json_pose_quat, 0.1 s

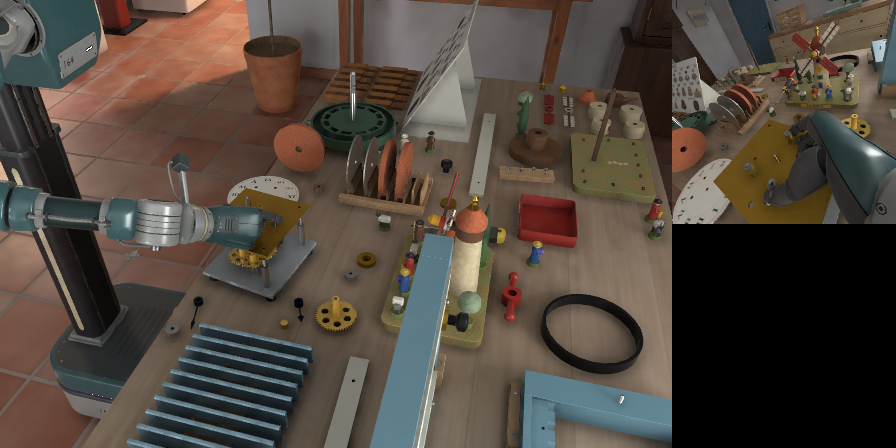R 575 -200 935, -8 80 -60, 100 10 0, 58, tips 12 -3 124, 13 96 126, 6 45 63, -10 42 56, -22 41 51. Base. Camera 968 -1025 1622, -21 76 -62, 97 25 -2
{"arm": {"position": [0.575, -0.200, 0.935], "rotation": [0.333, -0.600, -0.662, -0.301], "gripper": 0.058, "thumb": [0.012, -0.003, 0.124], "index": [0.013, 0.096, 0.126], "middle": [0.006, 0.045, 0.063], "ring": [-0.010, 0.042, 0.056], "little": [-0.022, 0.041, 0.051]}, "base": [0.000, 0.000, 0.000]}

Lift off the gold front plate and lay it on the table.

{"arm": {"position": [0.575, -0.200, 0.961], "rotation": [0.334, -0.600, -0.662, -0.301], "gripper": 0.043, "thumb": [0.019, 0.025, 0.125], "index": [0.016, 0.070, 0.127], "little": [-0.021, 0.040, 0.052]}}
